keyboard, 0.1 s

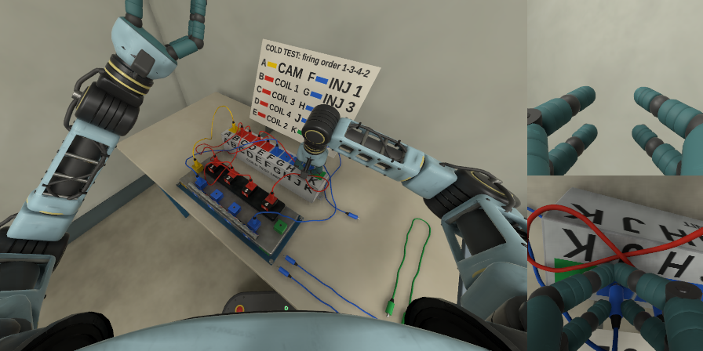R 151 451 387, 11 96 27, -92 -1 40, 0, tips 18 -5 129, 19 4 129, -19 12 131, -19 -10 131. L -119 37 373, 65 -60 46, 60 78 18, 30, tips 19 23 131, 19 -24 131, -19 -24 131, -19 23 131. Base. Head -2 52. Camera 1400, 0 79 61, 100 0 0

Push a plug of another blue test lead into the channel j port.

R> f2
